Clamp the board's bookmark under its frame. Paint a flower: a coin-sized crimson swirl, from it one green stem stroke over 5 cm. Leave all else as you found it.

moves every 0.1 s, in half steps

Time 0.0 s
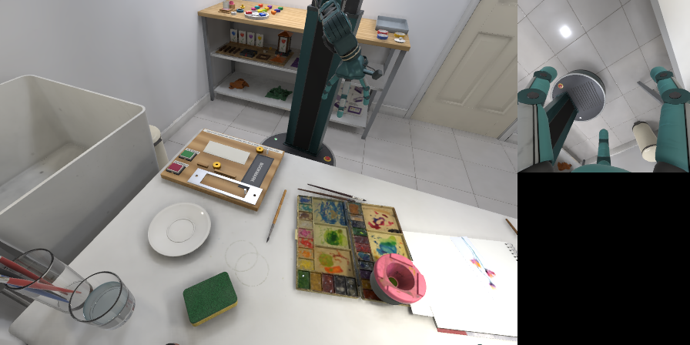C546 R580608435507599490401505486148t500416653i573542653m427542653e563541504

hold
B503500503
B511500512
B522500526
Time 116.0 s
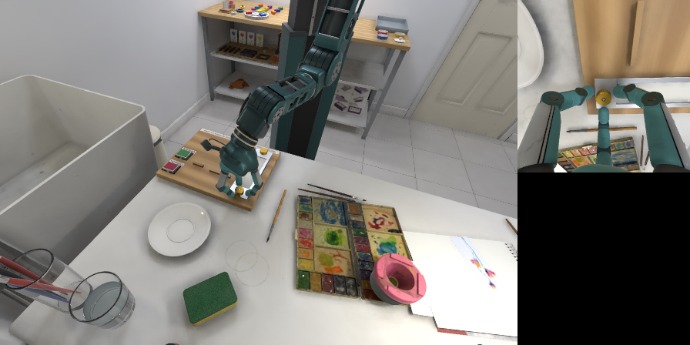C546 R494628350500600500580500560035t500474653i522513652m477513652e547569414

hold
hold
Rt500504500i497498500m502499501
Rt500505500i496498500m507496501
R499500502t500506500i496498500m509495500
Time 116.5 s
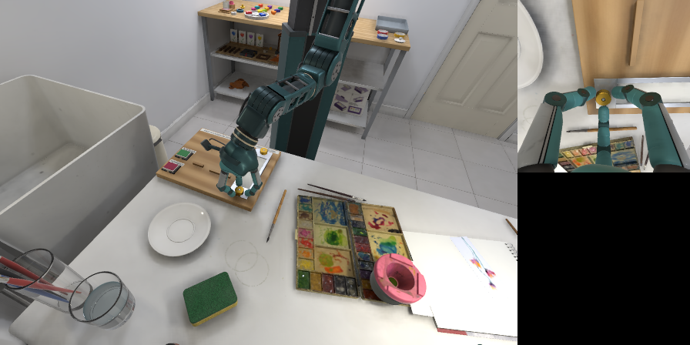C546 R494628350500600500580500560028t500478653i519511652m481511653e547569414

Rt500505500i496498500m505497500
Rt500505500i496498500m504498500
Rt500500499i496498500m501500499
Rt500510495i490494494m513492493
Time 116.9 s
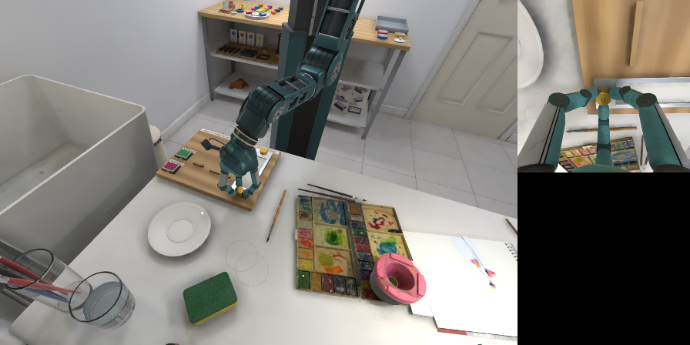C546 R494628350500600500580500560022t500480653i516509653m483510653e547569414

Rt500516492i482490489m522488487
Rt500517491i482490488m523487486
Rt500516492
Rt500516492
hold
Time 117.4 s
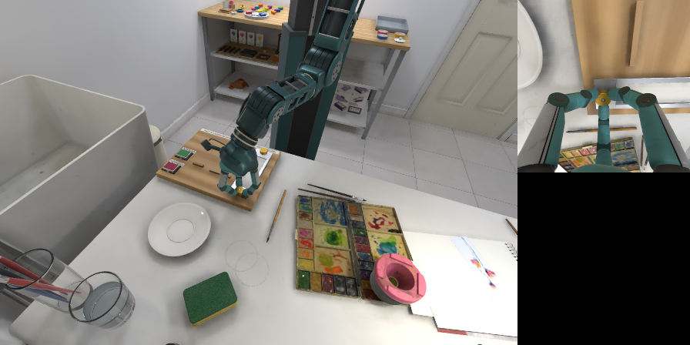C546 R494629350500600500580500560018t500482652i514508651m485509652e547569414

R500498500502508501500i483490490
R500498500502536501500
R500498500500564500500
R500498500500580500500
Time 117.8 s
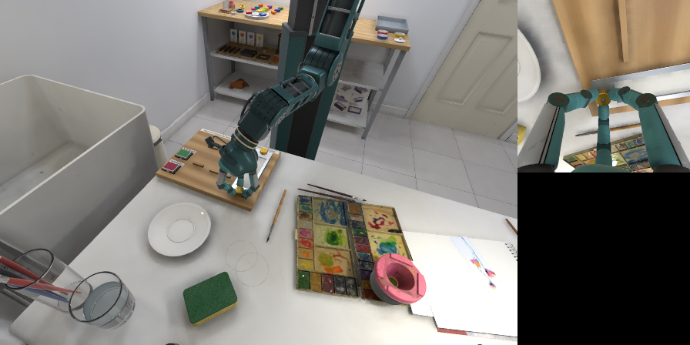C546 R494629350500600500592500539018t500482652i515508651m485509652e547568411

R499498502500584500500
R499498502500584500500
R499498502502584501500
R499498502502584501500t500518491i480489487m524486484
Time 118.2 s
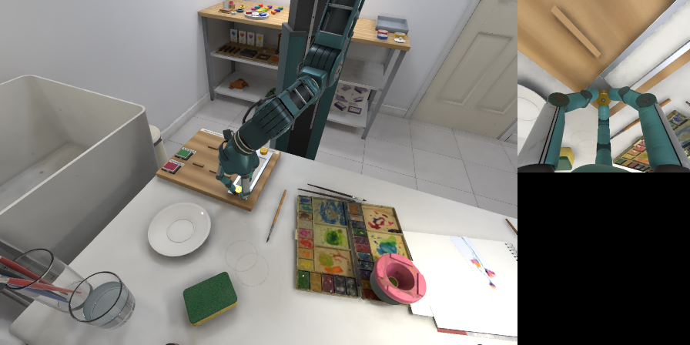C546 R494629350500600500598500481018t500482652i515508651m485509652e544565403

R499498502500584500500t500517492i481490489m523486486
R499498502500584500500t500519490i479488486m525485483
R499498502501584498500t500521489i476487484m528483481
R500498500501584498500t500521488i475486482m529483479
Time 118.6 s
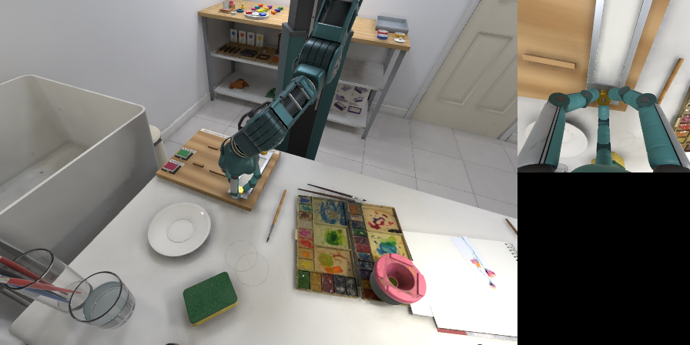C546 R494629350500600499570500429018t500483652i515508651m485509652e539558394

R499498502500584500500i475486482m529483479
R499498502500584500500i474486482m529483479
R499496502501578498500
R499496502501550498500
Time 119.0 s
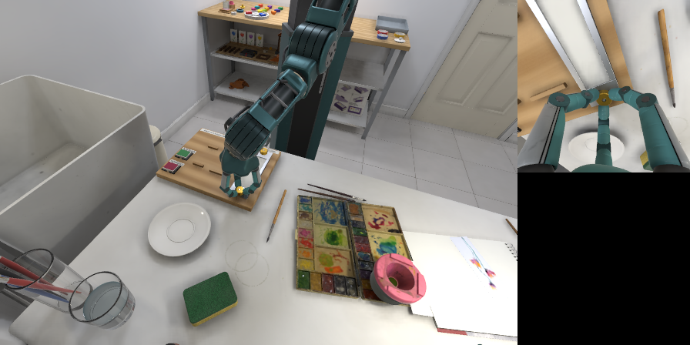C546 R493629350499600500521500402018t500483651i515509651m485509652e531548385

hold
hold
Rt500518490i472485481
hold
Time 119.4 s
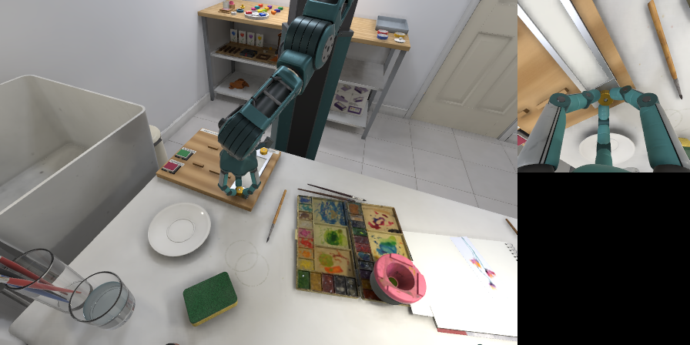C546 R493629350500600500513500401018t500485651i517510652m485509652e529546384

Rt500517491i473486483m528484480
Rt500508496i486493493m515492492
Rt500500499i499500500m500500501
Rt500499500i501500500m499500500
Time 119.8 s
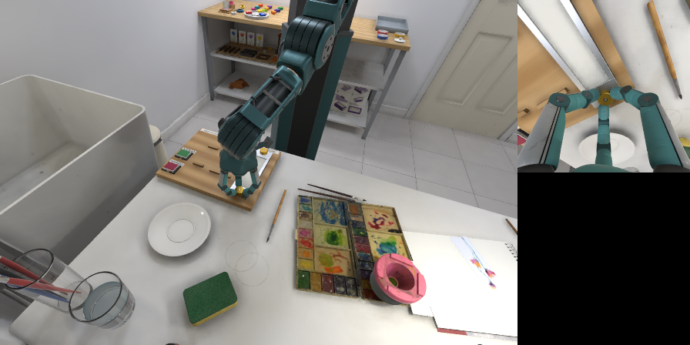C546 R493628350500600500513500401021t500483651i518510652m483510653e529546384

Rt500499500i501501500m499501500
Rt500499500i501501500m499501499
Rt500498499i502501499m498501499
Rt500493500i505503500m494503499
Rt500492501i504502500m495503500
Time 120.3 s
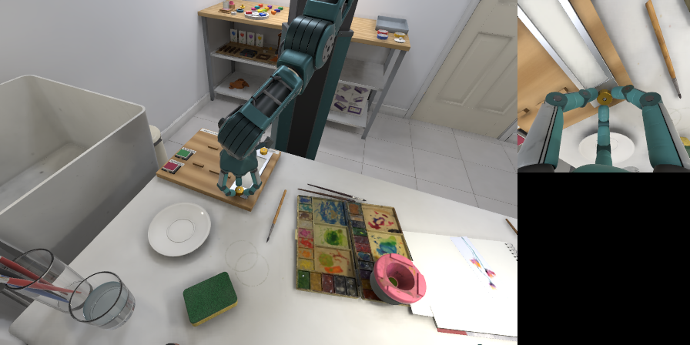C546 R493628350500600500512500401027t500480651i520512652m481511652e529546384

Rt500494501
hold
R500494500
R500482500
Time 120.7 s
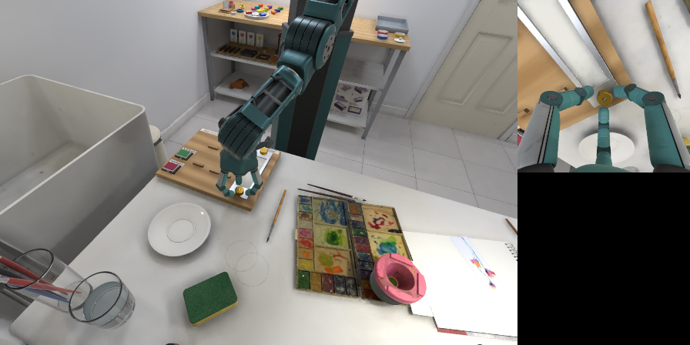C546 R493628350500600500512500401036t500474652i523513652m477513652e529546384

R504478506497492503500
R508484517492478507500
R512488527491468511500
R513488530490464513500
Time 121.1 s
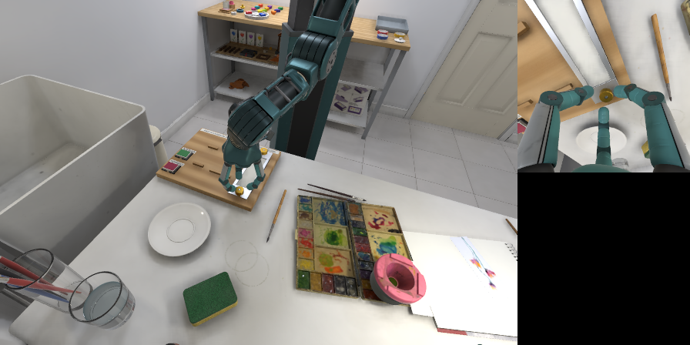C546 R494624353496600495525497403036t500474652i523513652m477513652e537557393

R518490539490452517500
R522492549487438523500
R524490559490428526500
R526490564496422529500
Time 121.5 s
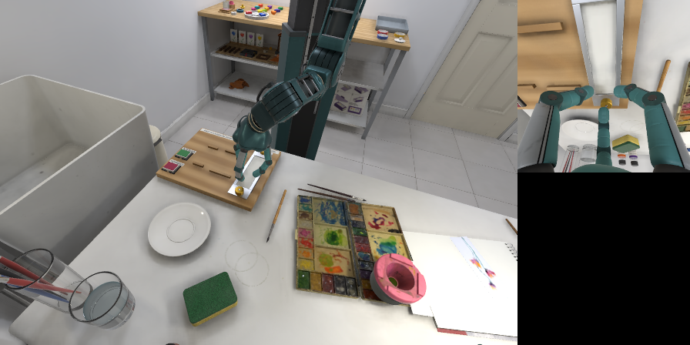C546 R498622362486598484562496422036t500474652i523513652m477513652e551570414

R526492564504420526500
R525496562510418522500
R523498561517418516500
R523500561522420510500
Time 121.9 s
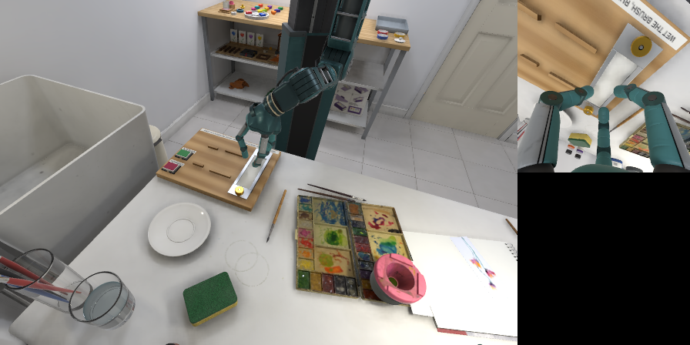C546 R504621375482596480595512470036t500474652i523513652m477513652e565574438

R524502559526422501500
R522506558529422493500
R520508557530422487500
R519508555527424484500
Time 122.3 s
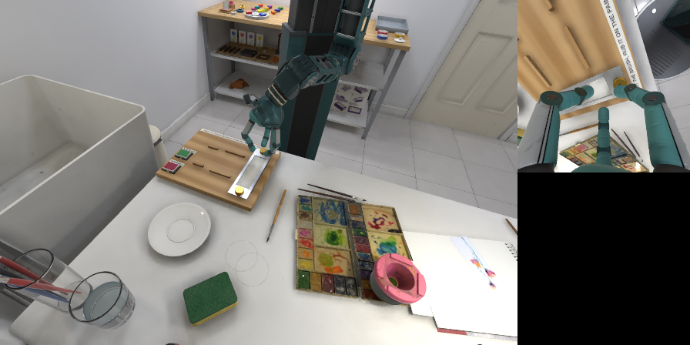C546 R509622387493599492596508527036t500474652i523513652m477513652e572573446

R512504536518446489500
R504502515509476495500
hold
hold
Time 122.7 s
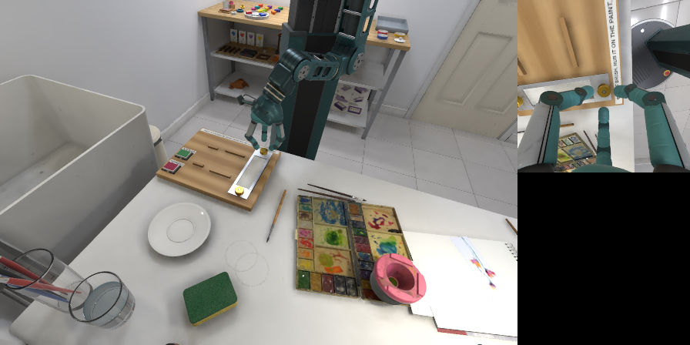C546 R510622392500600500587501550036t500474652i523513652m477513652e574573446

R502516501501500498500
R502528501
R502530501
R501522503
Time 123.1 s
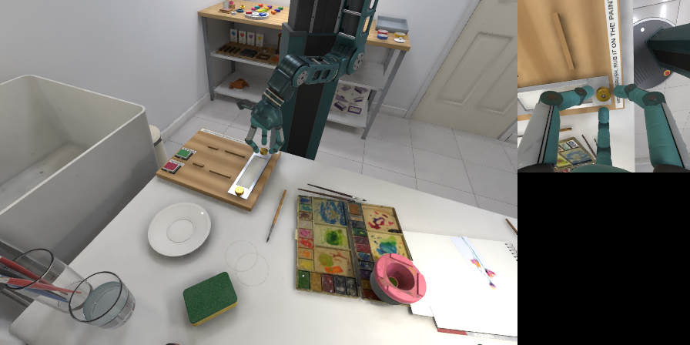C546 R511627392500600500587500550036t500474652i523513652m477513652e574573446

R500512500
R500504500
hold
hold
Rt500505500i495497500m505497500
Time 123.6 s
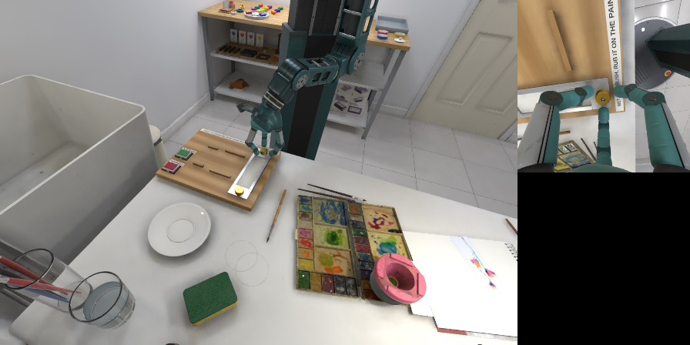C546 R511628393500600500587500550036t500474652i523513652m477513652e574573446

Rt500510500i491495500m509495500
Rt500503499i496497498m505497498
Rt500510496i486492493m514492493
R500500500t500517491i479488487m522488486
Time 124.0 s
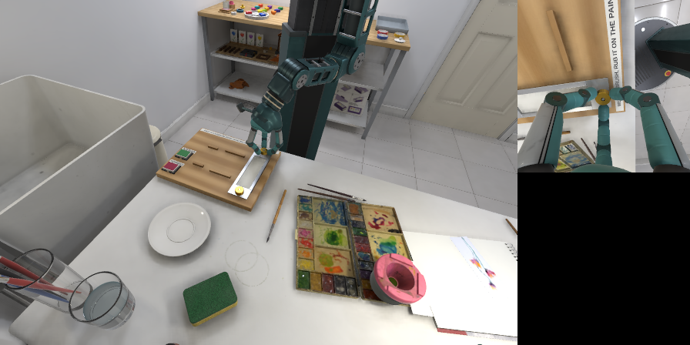C546 R511628393500600500587500550022t500480651i516509651m484509651e574573446

Rt500522489i475485484m526485483
R498498499500518500500t500518491i479488487m522487486
R500498500500552500500t500515493i484490491m518489490
R500500500500576500500t500514493i485491491m517490490
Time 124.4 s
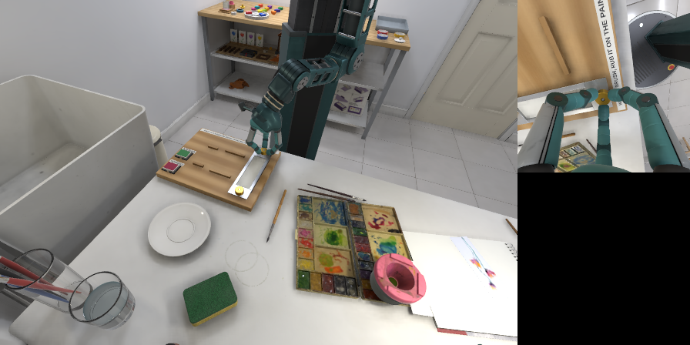C546 R511628393501600500594499535018t500481651i514508650m485509651e573573446

R500500500500584500500
R500498500500586500500t500515493i483490490m518489489
R500500500500586500500t500517492i481488488m521487487
R498500499500586500500t500519490i478487485m523486484
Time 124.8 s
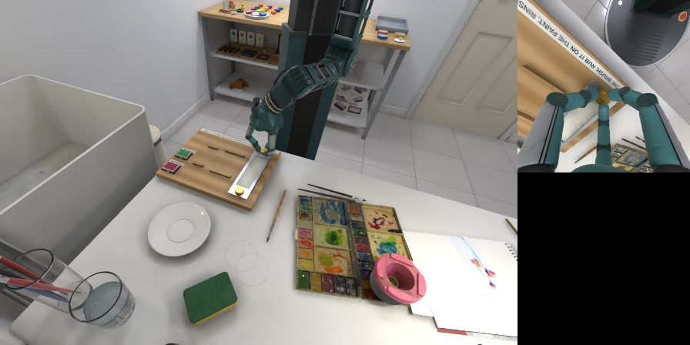C546 R511628393500600499597499476018t500482651i514508650m485509651e568574441

R498500499502586501500t500520489i477486484m525485483
R500500500502586501500m525485483
R500500500500586500500m525485483
R499500502501570498500
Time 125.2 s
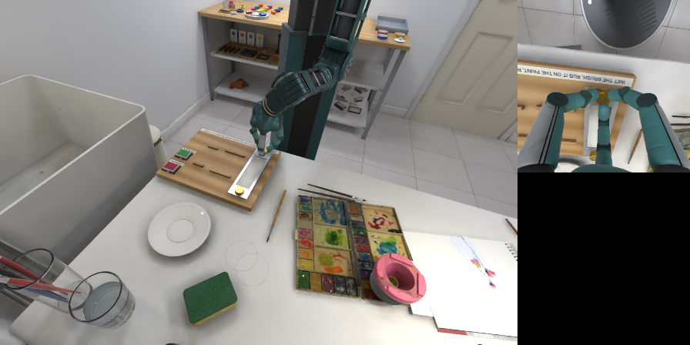C546 R511628392499600499566500425018t500482651i514508650m485509651e561574433

R499500502501538498500
Rt500517491i480488487m523486484
Ri480489487
Ri479488486m522487485
Rt500510494i482489488m520489487
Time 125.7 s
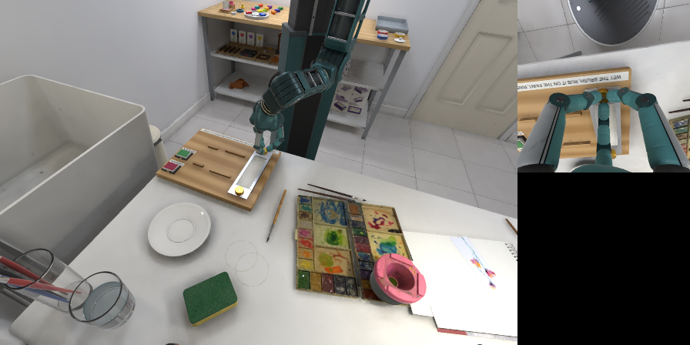C546 R511627392500600500553500415011t500487648i512507649m487508650e559574430

Rt500501499i492496496m509495495
Rt500491503i506503502m495503501
Rt500487504i511506503m490506503
Rt500485505i512507504m489507503
Rt500486504i512507503m489506503
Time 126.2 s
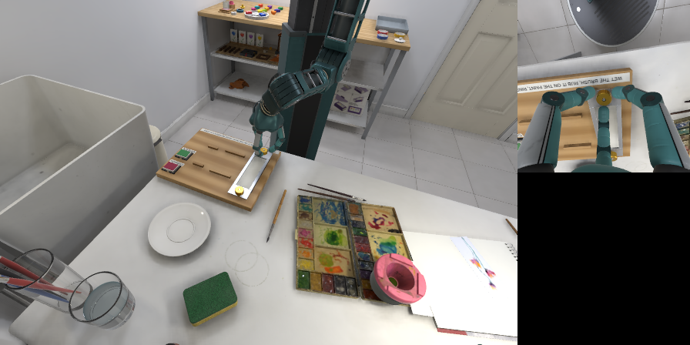C546 R511628393500600500552500415034t500474653i522513652m478513652e559574430

Rt500496501i504502501m496502501
Rt500501500i500500499m499500500
Rt500503499i498499499m502499499
Ri498499500
Rm501499500
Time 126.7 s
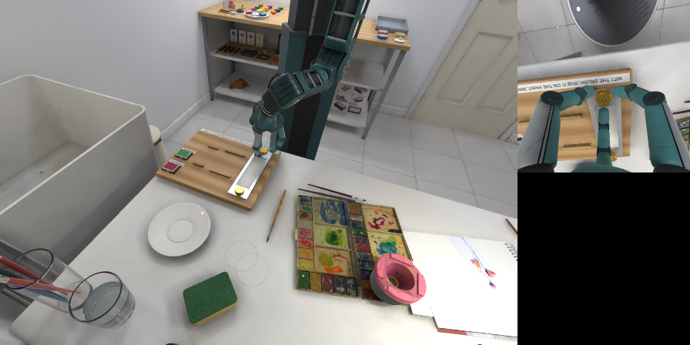C546 R511628393500600500552500415037t500473652i523513652m477513652e559574430

hold
hold
R500496500500454500500
R500492500500414500500
R502486501500430500500
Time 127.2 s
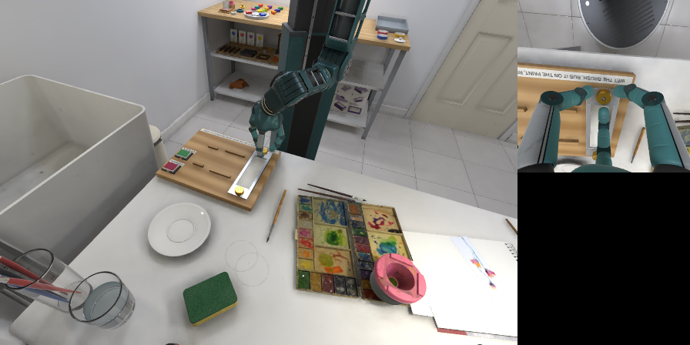C546 R511627393501600500575500434036t500474652i523513653m477513653e562574434

R502480501499472502500
R500468500492496507500
R500458500487500514500
R502450501482500520500
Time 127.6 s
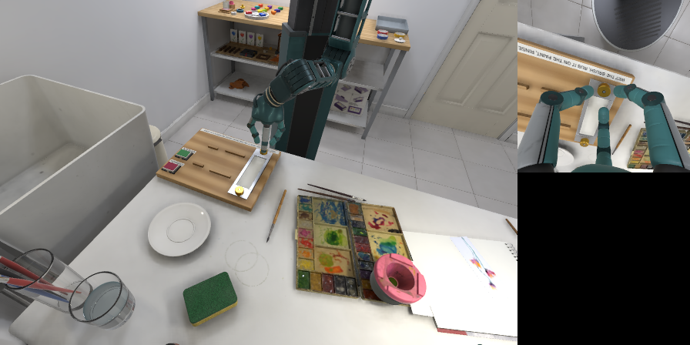C546 R510621392496600495583501444036t500474652i523513653m477513653e566574439

R503450503480500524500
R503466503486502516500
hold
R499500497500500500500
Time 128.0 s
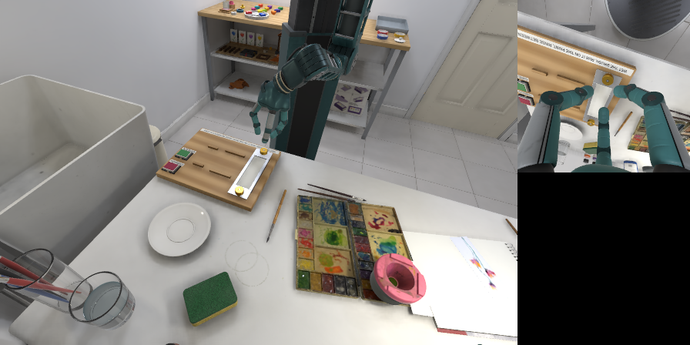C546 R511614393484598486582505443036t500474652i523513653m477513653e569574444

hold
hold
Rt500492502i507504502m493504502
Rt500473506i523514505m477513505
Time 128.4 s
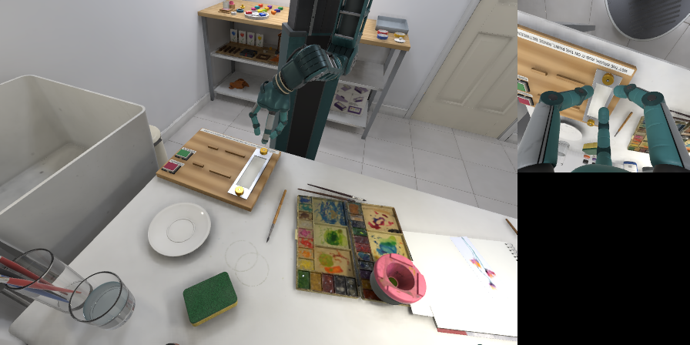C546 R511614393485598486582505443039t500472653i524514653m476514653e569574444

Rt500459503i540523502m461523502
Rt500454498i542524498m458524498
Rt500468495i530517495m470517495
Rt500482496
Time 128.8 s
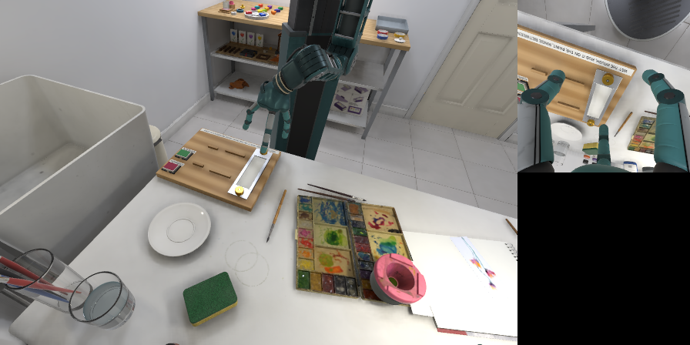C546 R511614393485598487582505443139t500422655i568539655m432539655e569574444

hold
Rt500498499
hold
B501500500
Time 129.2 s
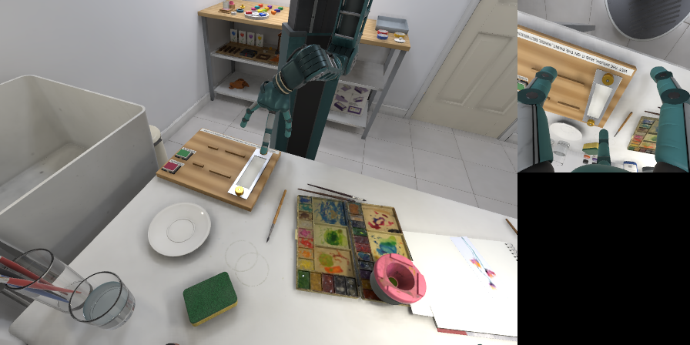C546 R511614393485598486582505443148t500416653i573542653m427542653e569574444

B509500496
B524500491
B540499484
B551499480
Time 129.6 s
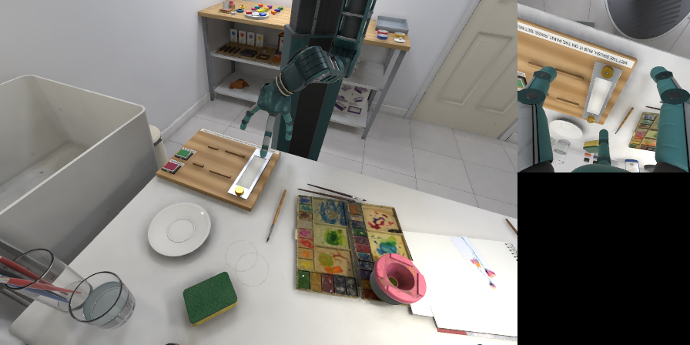C546 R511614386484598486581505442148t500416652i573542653m427542653e570574436

B555499479
B551499481
B541499484
B525500490
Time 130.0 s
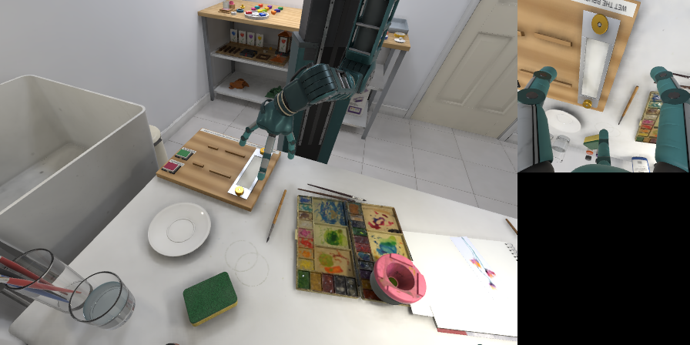C546 R510614367483598488577506437148t500416652i573542653m427542653e573574415

hold
hold
hold
hold
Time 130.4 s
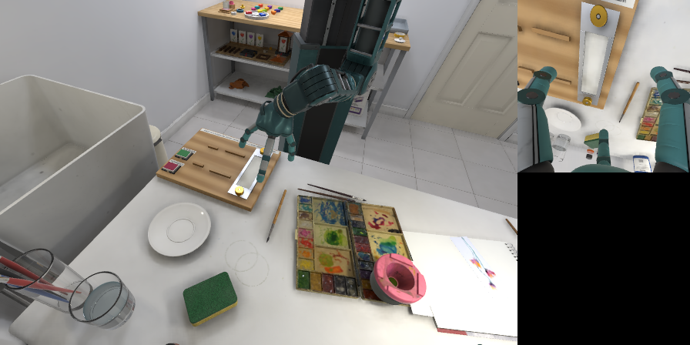C546 R510614366483598488577505437148t500416652i573542653m427542653e573574412

hold
hold
hold
hold
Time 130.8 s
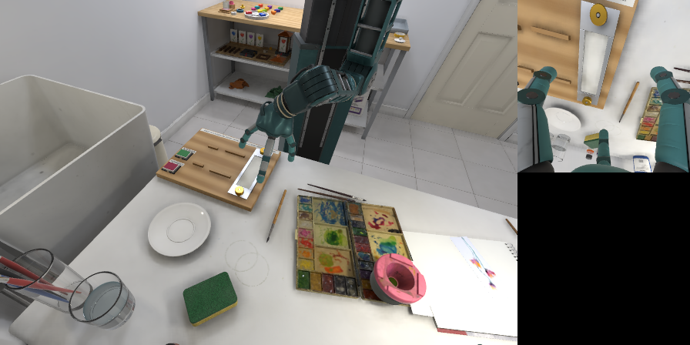C546 R510614365483598488577505437148t500416652i573542653m427542653e573574412

R493484530t500502500i499499500m501499500
R484474545496504498500t500508500i494496500m506496500
R486486502476524494500t500512500i490494500m510494500
R494504440454544490500t500511500i491495500m510495500
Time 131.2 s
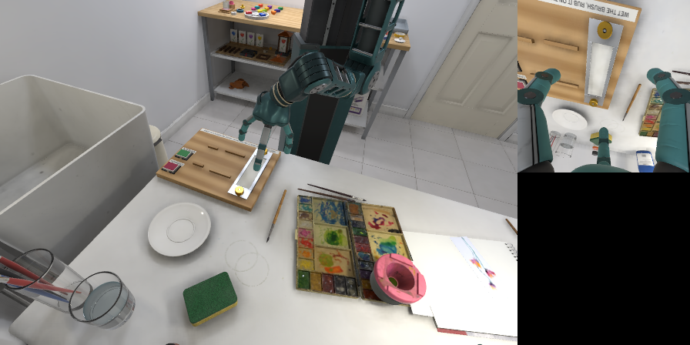C546 R508611370484597482573499432137t500423653i567538653m433538653e575573413

R495512410445558486500t500508500i491495499m509495499
R494508412445562482500t500505500i491495499m509495499
R492504422450566480500t500504500i491495500m510495500
R489500431453568477500t500505500i490494500m511494500
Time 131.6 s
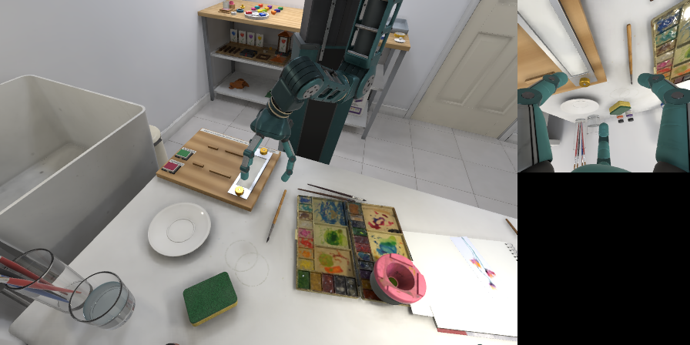C546 R507613351480586454536462414113t500432653i555532652m445532652e569574407

R487500441459570475500t500507500i489494500m511494500
R487504450464572473500t500508500i490494500m510494500
R489508460472574470500t500509500i490494500m511494500
R491512467477574468500t500508500i490494496m511494495
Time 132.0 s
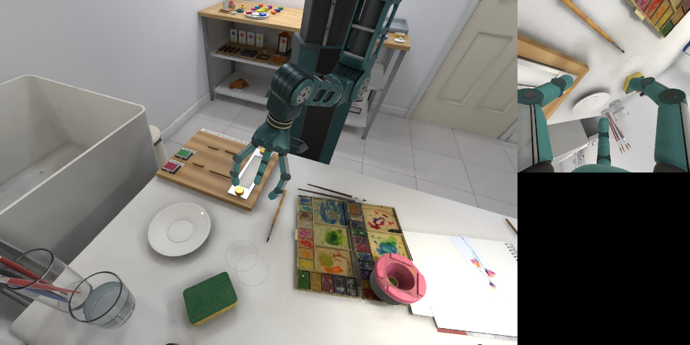C546 R504613340469578445482439423089t500442653i543525653m457525652e564574402

R495518476483576466500t500508500i490494492m510494491
R498522484486576463500t500508500i490494488m510494486
R506526492493576462500t500511498i490494488m510494489
R512530499498574460500t500512493i490494492m509495493
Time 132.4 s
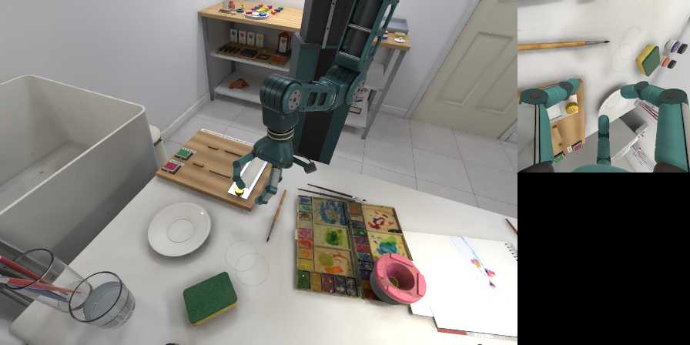C546 R504618336462582457432444453060t500452652i530517641m471516639e560573398

R519532502504572458500t500512489i491495496m509495497
R526536505509572456500t500512486i492495498m506497499
R535538509514570454500t500511490m505497499
R545540512520568452500t500509495i495497500m504497500
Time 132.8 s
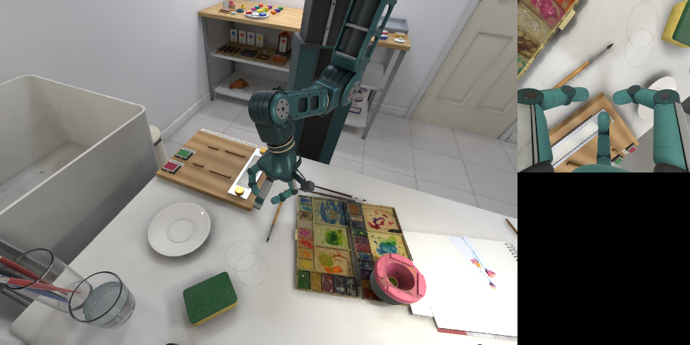C546 R509626338473594479404471495035t500469638i520512637m480512636e556573394

R550540511522566451500t500507499i497498500
R551538512523560453500t500505500
R533524510517538468500t500504500
R513510506
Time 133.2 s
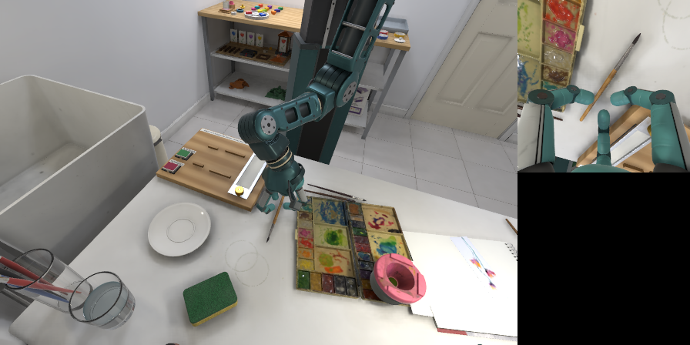C546 R519633340498600499405498530026t500476637i517510637m483510637e552571391

Rt500504498i495497497m505497497
Rt500502500i499500500m501500500
R500502500t500503499i496498498m504498498
R500518500t500502501i502501501m498501501
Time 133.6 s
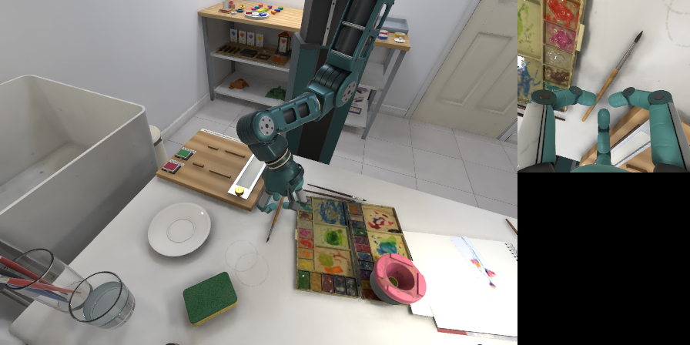C546 R520633341500600500405500532020t500479636i515508636m485509635e552571391

R500534500
R500534500
R500522500
R501510498
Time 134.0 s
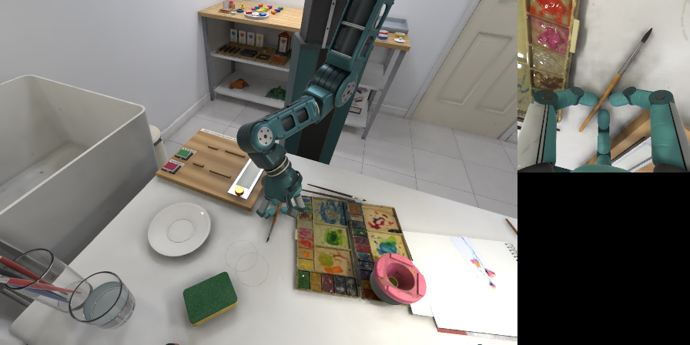C546 R520639341500600500405500532021t500481637i516509636m484509636e551571390

hold
Rt500499500
hold
Rt500502501i498499501m502499501
R500502500500502500500t500504501i496498501m504498501
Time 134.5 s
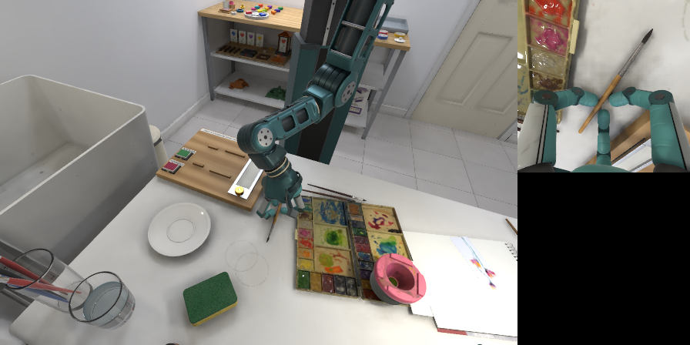C546 R520639340500600500405500532019t500482636i515509636m484509636e551571390

hold
Rt500504500i496498500m504498500
Rt500504500i496497500m504497500
Rt500499500i496498500m504498500
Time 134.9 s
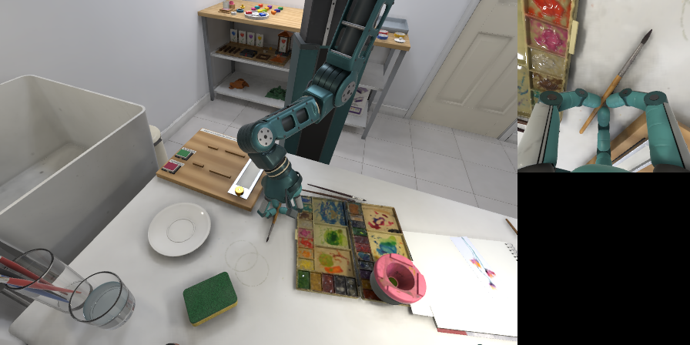C546 R520639340500600500405500533010t500486637i511506637m489507637e551571390

Ri496498500m504498500
Ri495497500m505497500
hold
Ri496497500m504498500
Rt500502499i499499499m501499499
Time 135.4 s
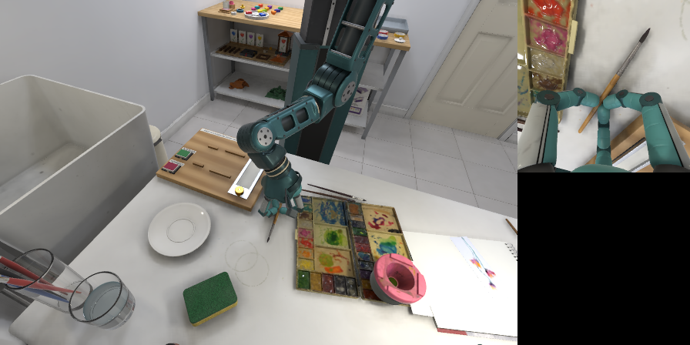C546 R520639340500600500405500533006t500484637i507504637m492504637e551571390

Rt500504498i496498497m504498497
Ri496498496m504498496
Rt500504498m505497497
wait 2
R502496501i495497497
R502486501
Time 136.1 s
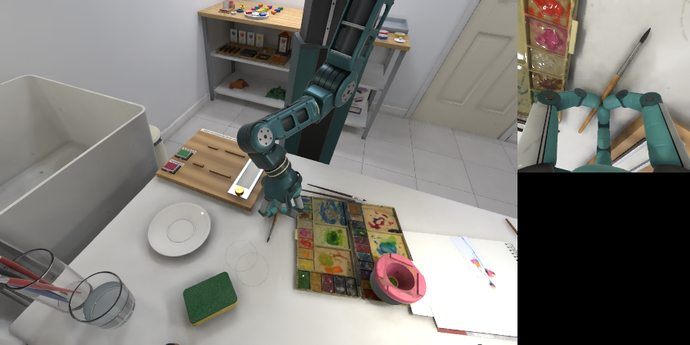C546 R520639340500600500406500533005t500485636i507504636m493504637e551571390

R500480500
R500480500
R500486500
hold
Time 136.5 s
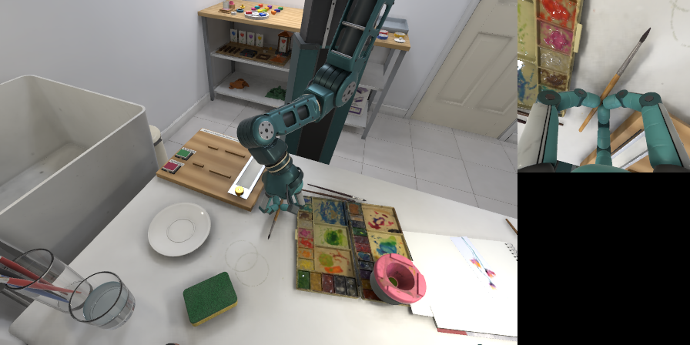C546 R520636340500600500406500533005t500485636i507504637m493504637e552571391

hold
hold
R468470488493486516500t500506496i492495493m509495493
R435438473483474532500t500507496i491495492m510494492
